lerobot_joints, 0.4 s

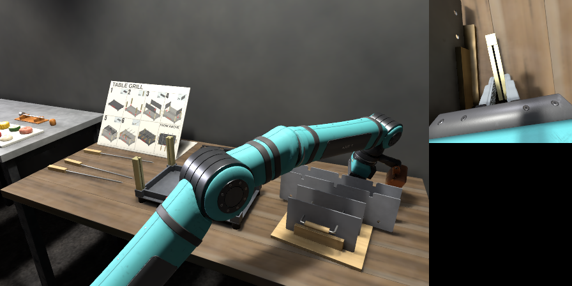R joints 17 45 50 15 95 54, 1003 -228 18, -10 29 -95, 94 33 0, 20. Base. Camera 117 -477 546, 68 62 -39, 66 -75 -2
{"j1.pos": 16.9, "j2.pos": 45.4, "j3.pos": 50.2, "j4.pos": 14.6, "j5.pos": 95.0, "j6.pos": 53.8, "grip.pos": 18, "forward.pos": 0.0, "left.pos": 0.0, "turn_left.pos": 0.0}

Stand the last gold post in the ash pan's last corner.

{"j1.pos": 16.7, "j2.pos": 45.0, "j3.pos": 47.4, "j4.pos": 13.5, "j5.pos": 97.1, "j6.pos": 54.7, "grip.pos": 0, "forward.pos": 0.1, "left.pos": 0.1, "turn_left.pos": 0.0}
